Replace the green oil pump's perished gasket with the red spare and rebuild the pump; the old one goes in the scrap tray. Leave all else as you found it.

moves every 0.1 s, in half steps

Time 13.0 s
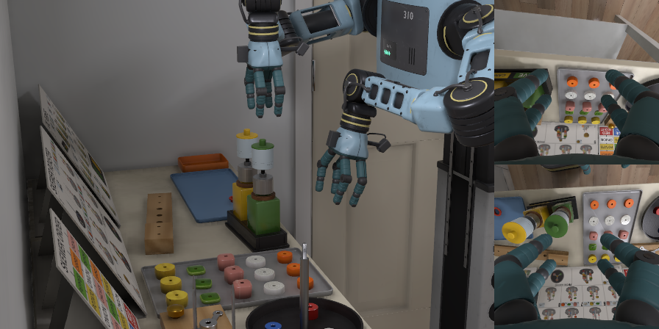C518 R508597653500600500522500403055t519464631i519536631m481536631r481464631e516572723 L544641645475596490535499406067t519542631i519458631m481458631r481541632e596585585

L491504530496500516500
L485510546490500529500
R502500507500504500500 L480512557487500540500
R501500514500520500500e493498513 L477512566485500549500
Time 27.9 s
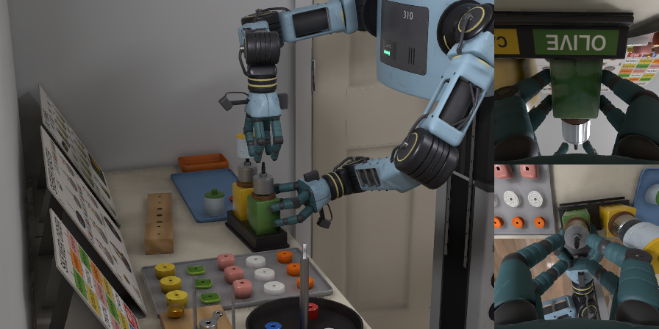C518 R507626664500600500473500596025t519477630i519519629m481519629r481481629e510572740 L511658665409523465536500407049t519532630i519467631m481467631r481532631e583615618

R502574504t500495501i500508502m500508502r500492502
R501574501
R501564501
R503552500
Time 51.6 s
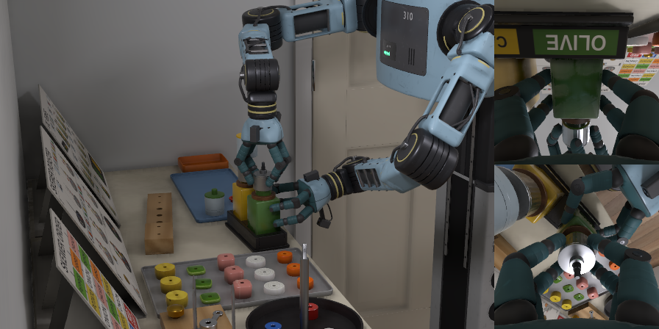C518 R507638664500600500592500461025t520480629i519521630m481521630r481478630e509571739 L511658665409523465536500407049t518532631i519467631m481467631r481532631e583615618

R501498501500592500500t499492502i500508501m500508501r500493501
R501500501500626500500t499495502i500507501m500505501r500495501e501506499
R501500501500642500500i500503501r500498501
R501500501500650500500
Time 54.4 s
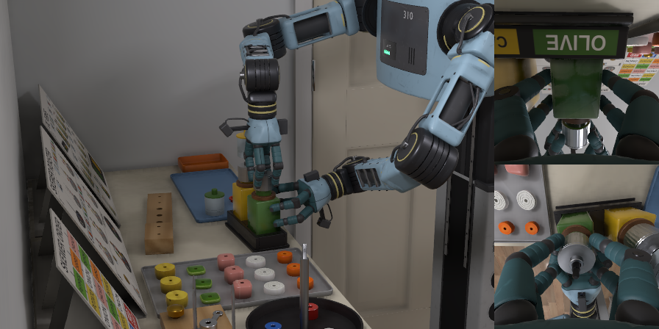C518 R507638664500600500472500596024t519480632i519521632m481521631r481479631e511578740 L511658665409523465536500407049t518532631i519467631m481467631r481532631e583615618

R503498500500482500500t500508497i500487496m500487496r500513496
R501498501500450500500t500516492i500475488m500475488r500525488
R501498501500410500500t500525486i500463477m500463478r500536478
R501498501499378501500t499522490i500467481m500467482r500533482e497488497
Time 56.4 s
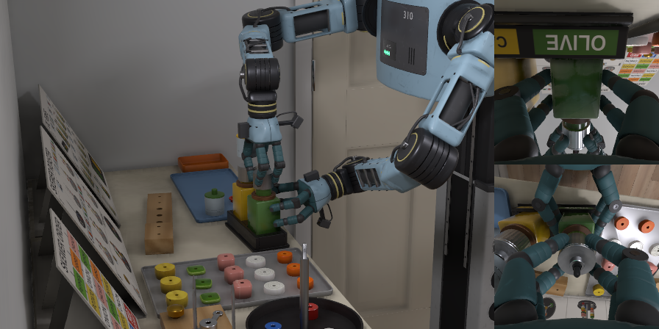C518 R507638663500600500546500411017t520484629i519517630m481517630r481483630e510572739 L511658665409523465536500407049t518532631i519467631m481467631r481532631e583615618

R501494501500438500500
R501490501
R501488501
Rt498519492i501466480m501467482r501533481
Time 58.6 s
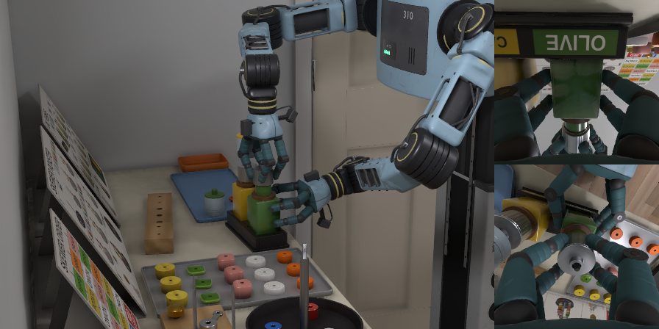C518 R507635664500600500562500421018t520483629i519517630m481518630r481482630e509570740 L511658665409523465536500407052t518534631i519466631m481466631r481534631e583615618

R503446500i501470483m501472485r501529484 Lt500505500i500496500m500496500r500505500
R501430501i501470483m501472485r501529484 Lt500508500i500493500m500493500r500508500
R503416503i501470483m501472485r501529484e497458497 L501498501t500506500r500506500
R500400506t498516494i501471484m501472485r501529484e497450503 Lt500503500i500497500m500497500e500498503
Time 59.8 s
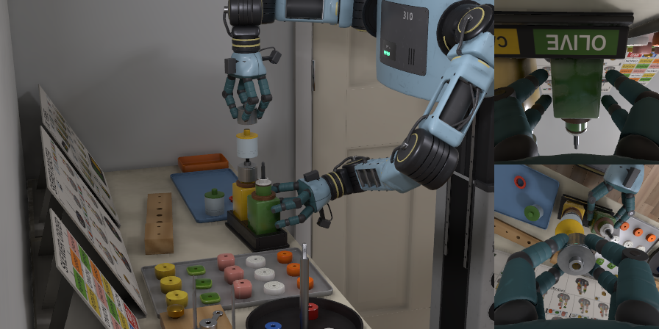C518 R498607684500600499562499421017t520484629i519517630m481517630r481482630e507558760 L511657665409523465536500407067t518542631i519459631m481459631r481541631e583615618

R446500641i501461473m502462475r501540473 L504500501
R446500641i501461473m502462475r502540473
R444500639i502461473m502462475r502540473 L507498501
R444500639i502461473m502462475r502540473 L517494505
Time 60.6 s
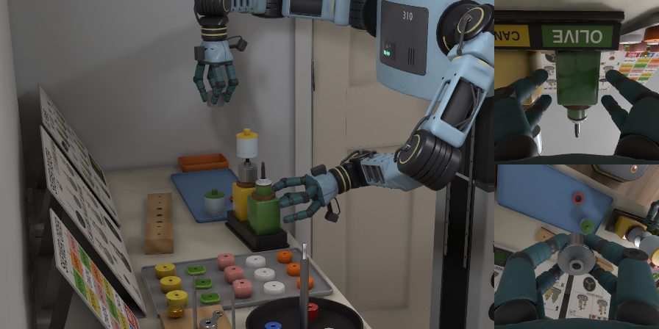C518 R480607726500600499562499421017t520484629i519517630m481517630r481482630e516559793 L516655667410526465536500407067t518542631i519459631m481459631r481541631e584616617

R461534603i502461473m502462475r502540473 L527442509517492458500
R472564575i502461473m502462475r502540473 L516438504519490450500e488484489
R481590547i502461473m502462475r502540473 L510438504522490447500e481484494
R491616524i502461473m502462475r502540473 L507440504523490445500e479484499
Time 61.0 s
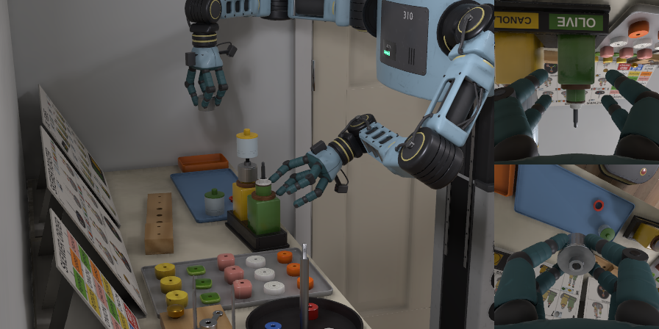C518 R474615739500600500562499421017t520484629i519517630m481517630r481482630e521562800 L520647669421550465541500409067t518542631i519459631m481459631r481541631e584614615

R498632511i502461473m502462475r502540473 L507442504525492447500
R502640504t498523489i502461473m502462475r502540473 L506442503526492445500
R504646501i502461473m502462475r502540473 L504440501526490445500
R506646500i502461473m502462474r502540472 L498438496526490448500
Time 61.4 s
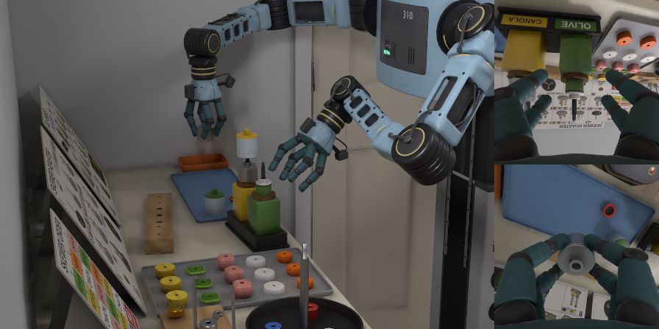C518 R473636741501600500562500421016t520484629i519517630m481517630r481482630e521568799 L521639669440574470545500411067t518542631i519459631m481459631r481541631e581612616

R506642497i502461473m502462474r502540472 L488436492526488448500e455478519
R504630498i502461473m502462474r502540472e488540475 L473432485526484451500e434442501
R504614498i502461474m502462475r502540473 L460428479528476452500e419414490
R504592498i502461473m502462475r502540472 L448430474531470452500e423408489
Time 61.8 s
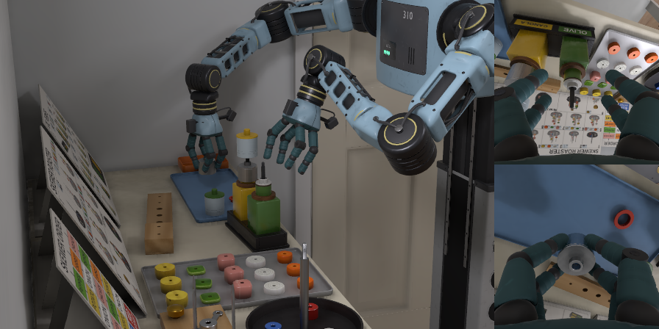C518 R473657741501600500562500421016t520484629i519517630m481517630r481482630e519574795 L518629668464591478552500414067t518542631i519459631m481459631r481541631e572606617

R504572498i502461473m502462475r502540472 L441434470534466452500e435414494
R504552498i502461473m502462475r502540472 L439438468535466456500e446420496
R504538498i502461473m502462475r502540472 L439442468534468461500e456422495
R504528498i502461473m502462475r502540472 L447450472529476469500e464426491
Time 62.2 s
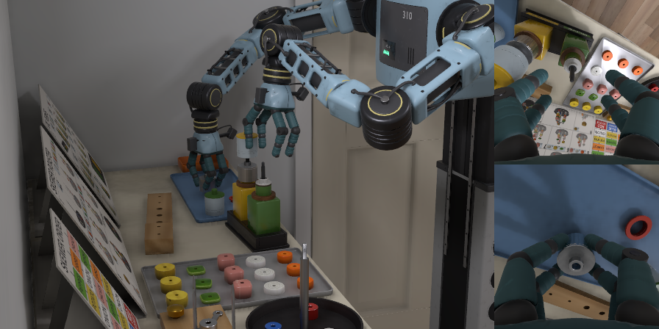C518 R473667741500600500562500421016t520484629i519517630m481517630r481482630e518578793 L509620663490599490566499425067t518542631i519459631m481459631r481541631e563593616

R503522497t498521490i502464476m502465477r502538475 L458460478522482479500e473436491
Rt498515494i503471484m503472485r503531483 L474474484
Ri503472484m503473485r503530483 L487484491507494495500
R504502498i503471484m503472485r503530483
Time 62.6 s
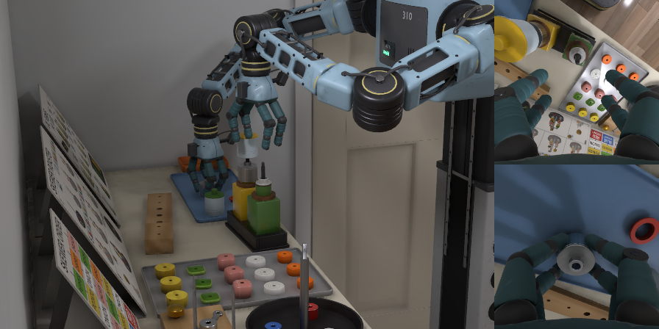C518 R473670741500600500562500421017t520484629i519517630m481517630r481482630e518579792 L504616661500600499572500430067t518542631i519459631m481459631r481541631e560586615

Ri503471484m503472485r503530483
R503500500i503471484m503472485r503531483
Rt498518492i503468481m503469482r503534479
Rt498521490i503464477m503465478r503538475
Rt498524489i502461474m503462475r502540472 L504500498
Rt499512495i502478489m502479490r502523489 L504508498t500488500i500512500m500512500r500488500
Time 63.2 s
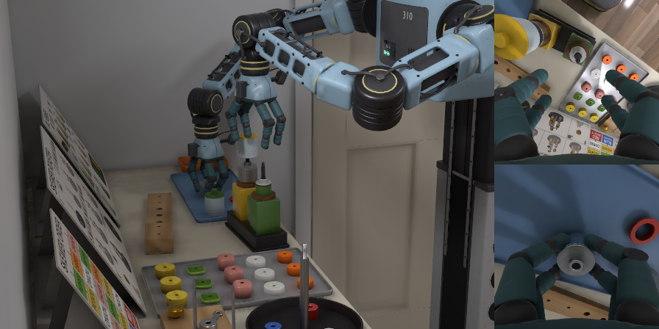C518 R473670741500600500562500421016t520484629i519517630m481517630r481482630e518579792 L503615661500600500572500430066t518541631i519459631m481459631r481541631e560585615

Rt500499500i500501500m500501500r500499500 L504524498e504494490
R503498500t500497500i500502500m500502500r500498500 L503546497t500488500i500512500m500512500r500488500e506488481
Rt500496500i500504500m500504500r500496500 L503568497t500488500i500512500m500512500r500488500e509490478
R503492500t499491500i500509500m500509500r500491500 L504580496t500496499i500506499m500506499r500494499e512506484
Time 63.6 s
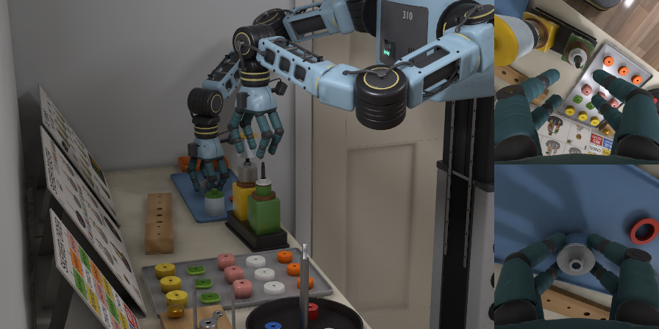C518 R473670741500600500562500421025t520480630i519521630m481521630r481478630e518579792 L503623660500600500572500430034t518524631i519474631m481474631r481526631e560584613

R501480499t499489501i500511501m500511501r500490501 L504582496t500486496i500521494m500521494r500479494e512518492
R501464499 L504574498t500497499i500505499m500505499r500495499
R503452497t499496501i500504501m500504501r500497501 L504562498t500487496i500519493m500519493r500480493
R504444498 L504550498t500504502i500496502m500496502r500504502
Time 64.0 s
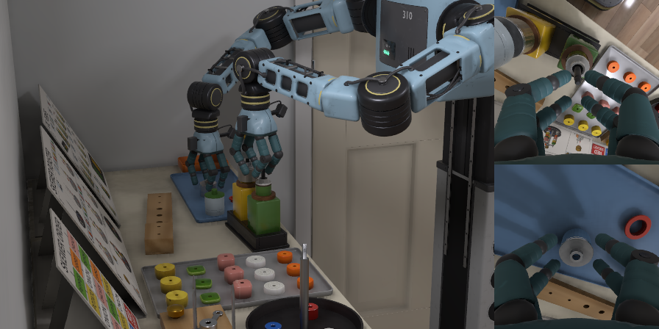C518 R473665741500600500562500421044t519470631i519530631m481530631r481470631e518578793 L504634660500600500572500430009t518514628i519489627m481489627r481511627e562587612

R504438498 L504538498t500505503i500493503m500493503r500507503
R503440500 L503526500
R503450500 Lt500502501
R501462499
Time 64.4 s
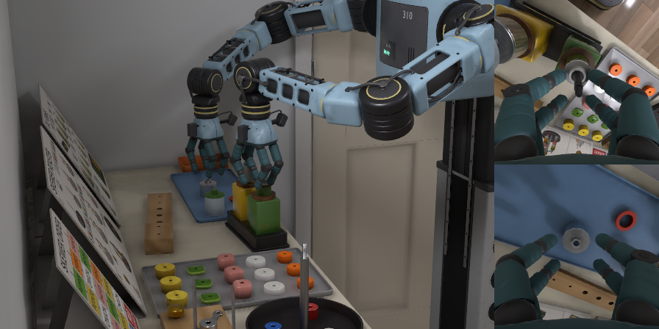C518 R473656741500600500562500421044t519470631i519530631m481530631r481470631e519574796 L504638660500600500572500430025t518521631i519480631m481480631r481520631e563589612

hold
hold
hold
Li500499501
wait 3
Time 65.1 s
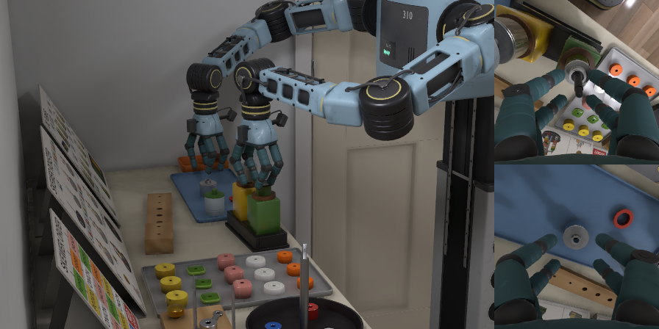C518 R473655741500600500562500421044t519470631i519530631m481530631r481470631e520574796 L504638660500600500572500430026t518521631i519479631m481479631r481520631e563589612

hold
R503498497 Li500500499
hold
hold
Lt501500500
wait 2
Li500504500m500504500r500495500
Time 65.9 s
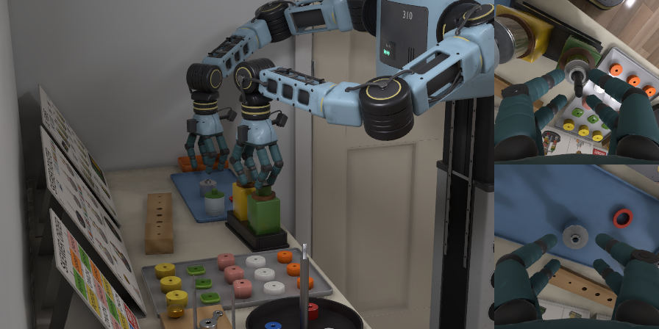C518 R473655741500600500562500421044t519470631i519530631m481530631r481470631e519574796 L504638660500600500572500430026t519521631i519479631m481479631r481520631e563589612

Lt499500500
Li500504500m500504500r500495500
L503500497i500499500m500504500r500495500
Lm500504500
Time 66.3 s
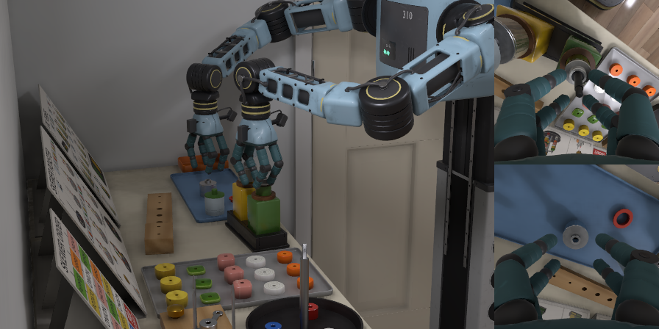C518 R473655741500600500562500421044t519470631i519530631m481530631r481470631e519574796 L504638660500600500572500430025t518521631i519480631m481484631r481515631e563589612

Lt500497499i500504499m500503499r500497499
Lt500494498i500510497m500506497r500494497
Lr500494497
Lt500495499i500509498
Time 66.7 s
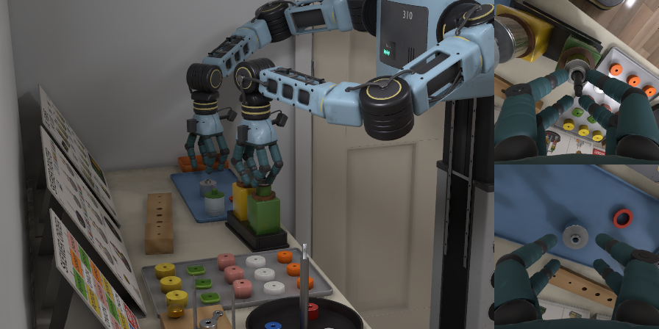C518 R473655741500600500562500421044t519470631i519530631m481530631r481470631e519574796 L504638660500600500572500430017t518518630i519484630m481489629r481509629e563589612

Lm500502500r500497499
hold
Lm500502500
Lt500496499i500506498r500499500
R503490500 L503496500
R503476500 L503486500
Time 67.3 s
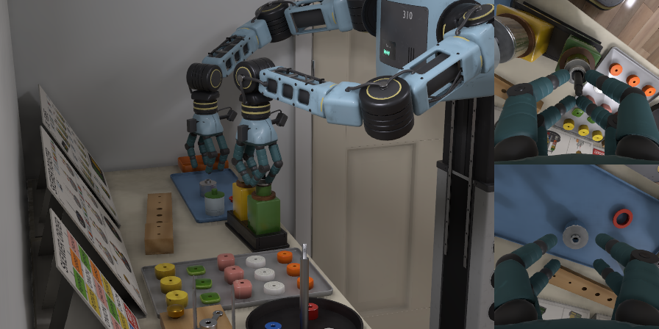C518 R473654741500600500562500421044t519470631i519530631m481530631r481470631e519574796 L504638660500600500572500430016t518517630i519485630m481492628r481507628e563589612

R503454500 L503472500
R503430500 L503458500
R504406498 L504450498
R503386497 L504446498
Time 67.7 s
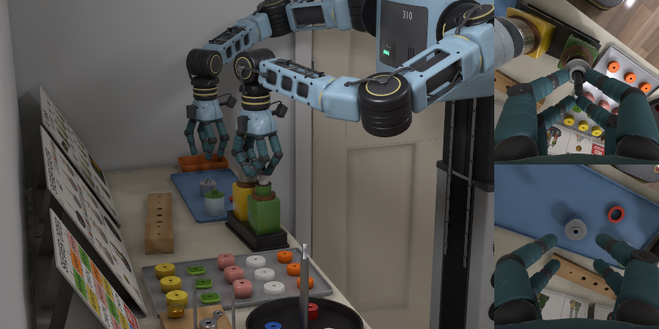C518 R473644741500600500562500421044t519470631i519530631m481530631r481470631e520571798 L504632660500600500572500430016t518517630i519485630m481492628r481507628e562588612

R503370497e505458513 L503440497
R501360499 L503432497e487464496
R503358497 L501418499e483440492
R507366493 L503400500e481414488
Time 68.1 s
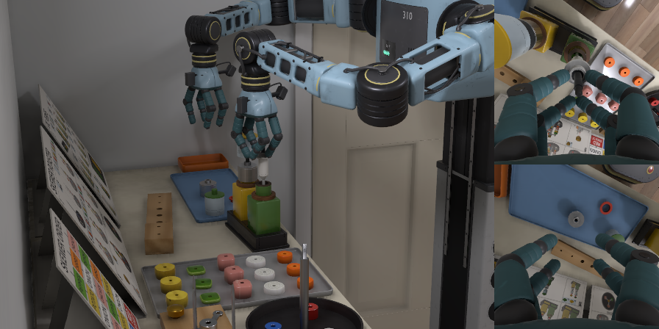C518 R473626741499600500562500421044t519470631i519530631m481530631r481470631e521565800 L503623660500600500572500430016t518517630i519485630m481492628r481507628e561583611

R513384477500506500500 L503388500e484398488
R522412455500514500500 L506384497e487392491
R531440428497528503500 L511396485e498404485
R540466401496542504500 L520420470e512428473
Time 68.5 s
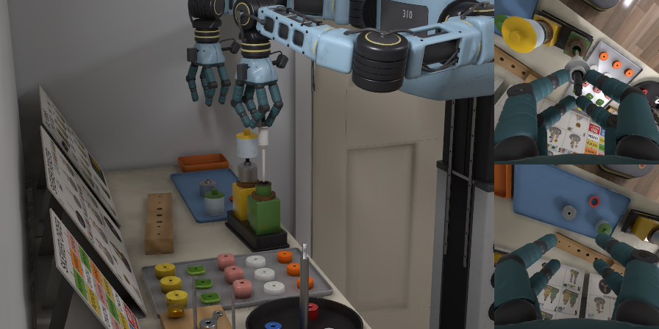C518 R476610734498600499555500416044t519470631i519530631m481530631r481470631e520560798 L504605660500600500572500430016t518517630i519485630m481492628r481507628e559567609

R548484381496556507500 L532446445e531446455
R554492368496568507500 L545472422e553464434
R557496362496576510500 L557488400
R558498361496582510500e454494397 L568498386
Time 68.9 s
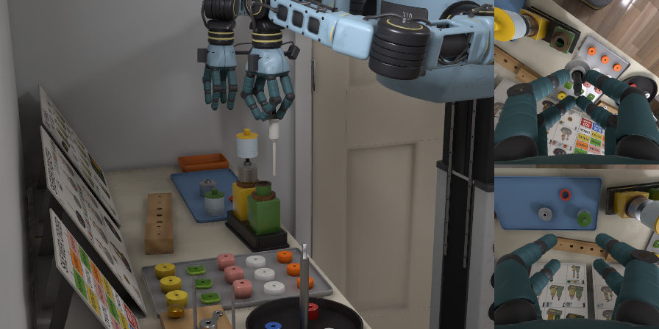C518 R484609714494600499522501403044t519470631i519530631m481530631r481470631e514560788 L510600648499600500572500430016t518517630i519485630m481492628r481507628e566560600

R560498359498584511500 L572500378
R561498360499586513500 L575502375
R560500362499586513500 L572504381
R558500361500582511500 L565504391
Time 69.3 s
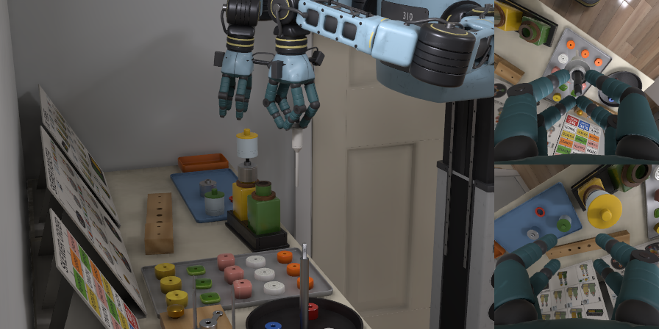C518 R493608693488599504478501403044t519470631i519530631m481530631r481470631e508558770 L521600630499600501572501430016t518517630i519485630m481492628r481507628e581561588

R556500363500576511500 L556504410
R554502368502570510500e506490347 L543502430
R548514384502558510500 L531500452
R542532405502544507500
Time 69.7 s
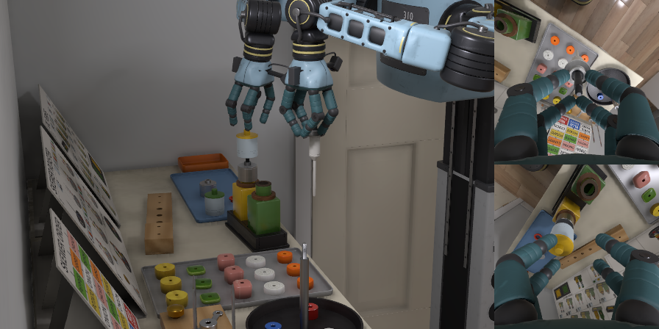C518 R501609673486598511445501417044t519470631i519530631m481530631r481470631e508557746 L528601619499600500572501430016t518517630i519485630m481492628r481507628e592562582

R530552432500528506500 L510500490
R518570463
R508574483
R504568496
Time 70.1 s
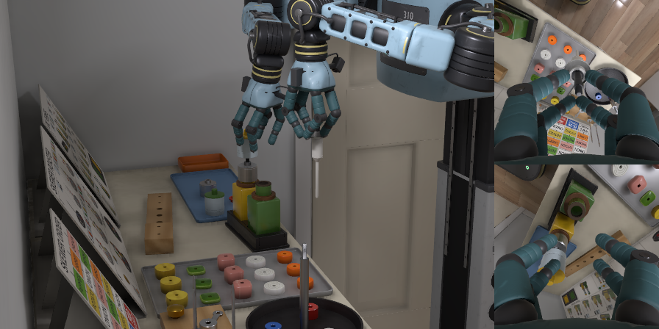C518 R504619666485598513437501422044t519470631i519530631m481530631r481470631e510561736 L528601618500600500572500430016t518517630i519485630m481492628r481507628e594562582

R503550500
hold
hold
R500504503
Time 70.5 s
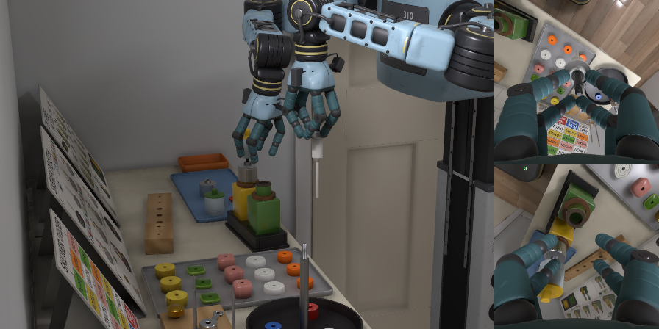C518 R504624666485598512437500422044t519470631i519530631m481530631r481470631e510564735 L528601618500600500572500430016t518517630i519485630m481492628r481507628e594562582

hold
hold
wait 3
R502498507 L502498504
hold
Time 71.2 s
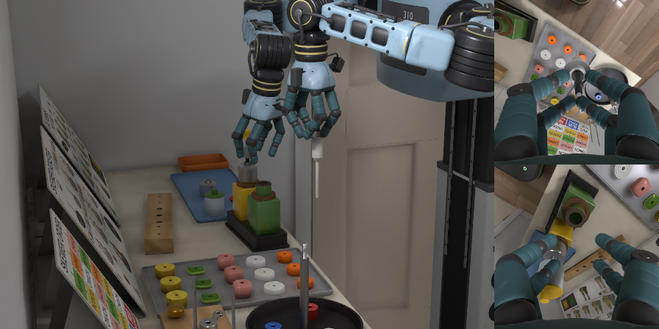C518 R504625666485598512437500422044t519470631i519530631m481530631r481470631e510564736 L528601618500600500572500430016t518517630i519485630m481492628r481507628e594562582

hold
hold
hold
hold
R501514501
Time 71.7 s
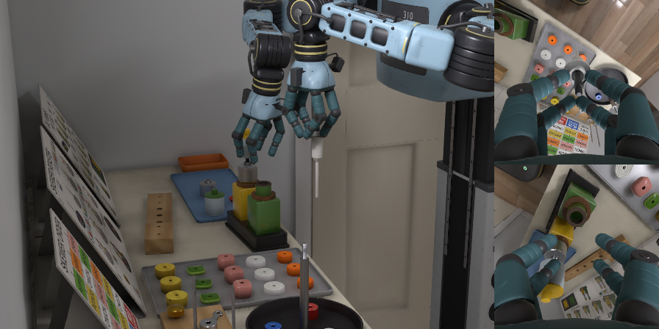C518 R504624666485598512437500422044t519470631i519530631m481530631r481470631e510564736 L528601618500600500572500430016t518517630i519485630m481492628r481507628e594562582

R501528501
R501548501
R503558503e503524497
R503560503499500499500e503524497
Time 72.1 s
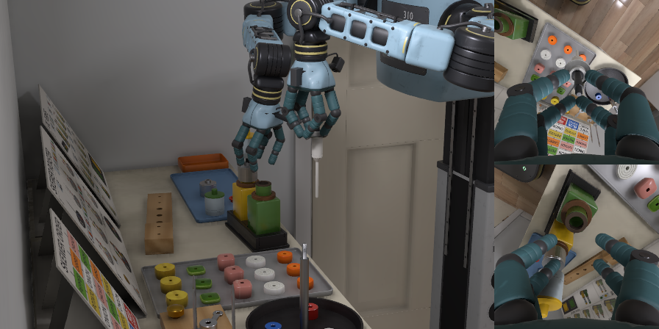C518 R504630666485598512437500422044t519470631i519530631m481530631r481470631e510567736 L528601618500600500572500430016t518517630i519485630m481492628r481507628e594562582

R502554504
R501544501
R503536503
R503524503
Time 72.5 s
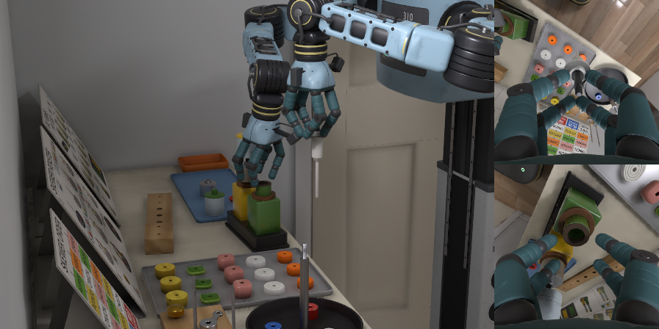C518 R504638666486598512437500422044t519470631i519530631m481530631r481470631e511570735 L528601618500600500572500430016t518517630i519485630m481492628r481507628e594562582

hold
hold
R500500503
hold
hold
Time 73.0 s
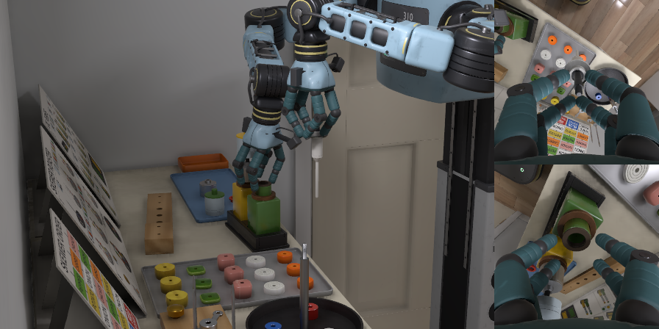C518 R504640666485598512437500422044t519470631i519530631m481530631r481470631e511571735 L528601618500600500572500430016t518517630i519485630m481492628r481507628e594562582

Rt500505500i500495500m500495500r500505500
hold
Rt500505500i500495500m500495500r500505500
R500498503t500505500i500495500m500495500r500506500
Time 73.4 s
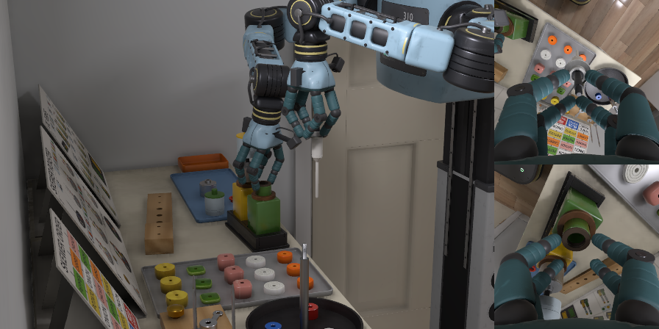C518 R504640666485598512437500422033t519475631i519525631m481525631r481475631e511571735 L528601618500600500572500430016t518517630i519485630m481492628r481507628e594562582

Rt500505500i500495500m500495500
Rt500502500i500495499m500496499r500505499
Li500507498r500499500
hold
